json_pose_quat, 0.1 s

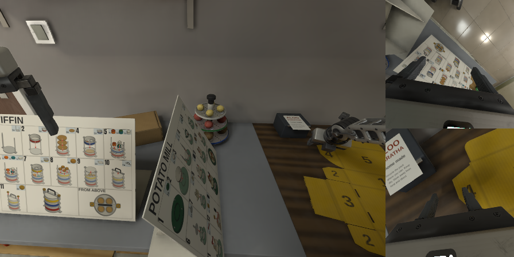R 388 -746 40, 39 -45 -80, -75 -66 0, 58. L 433 138 353, 0 0 -100, 0 100 0, 110. Base. Head -25 36. Camera 119 -37 520, 73 -34 -59, -42 -91 0
{"right": {"position": [0.388, -0.746, 0.040], "rotation": [0.129, 0.863, -0.394, 0.287], "gripper": 0.058}, "left": {"position": [0.433, 0.138, 0.353], "rotation": [0.000, 0.000, -1.000, 0.000], "gripper": 0.110}, "base": [0.000, 0.000, 0.000], "head": [-0.438, 0.628]}

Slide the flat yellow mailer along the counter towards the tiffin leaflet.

{"right": {"position": [0.360, -0.774, 0.039], "rotation": [0.151, 0.836, -0.445, 0.283], "gripper": 0.080}, "head": [-0.436, 0.627]}
